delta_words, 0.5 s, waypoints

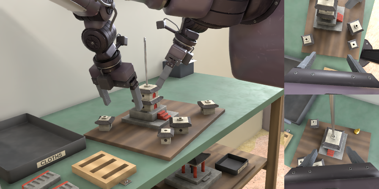R 52 274 998, -49 86 12, 25 0 97, 88. L -69 294 842, 18 94 30, 86 0 -51, 94. Base. Camera 1249, -2 31 95, 100 5 0

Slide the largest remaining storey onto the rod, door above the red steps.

R right 83 down 1 ccw 34 close 10 L right 152 down 43 away 62 tipnear 14 cw 28 tipleft 13 close 6
